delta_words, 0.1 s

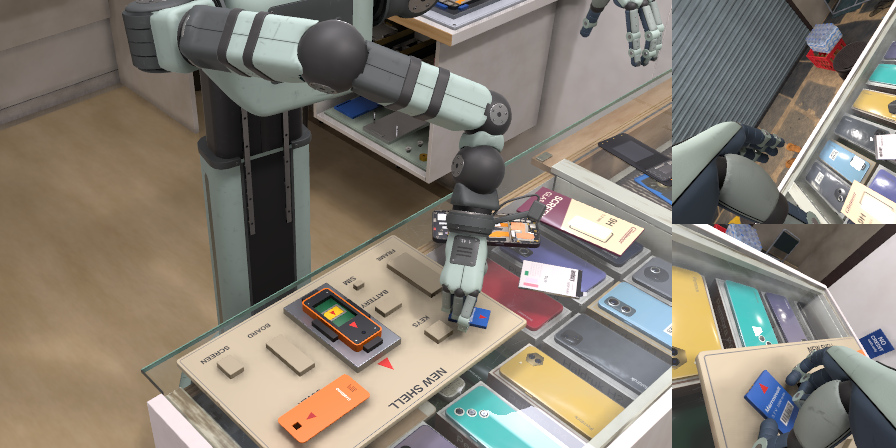R 183 807 852, 6 100 -2, -31 0 -95, 25, tips 13 13 91, 13 65 91, 5 37 62, -8 34 56. L 373 501 1059, 0 100 0, -50 0 87, 81, tips 13 10 103, 18 -89 104, 3 -89 105, -11 -90 102. Base. Camera 818, 0 61 80, 100 0 0

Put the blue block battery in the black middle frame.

R down 2 away 1t500500500i500500500m500500500r500500500 L away 1 B500500500
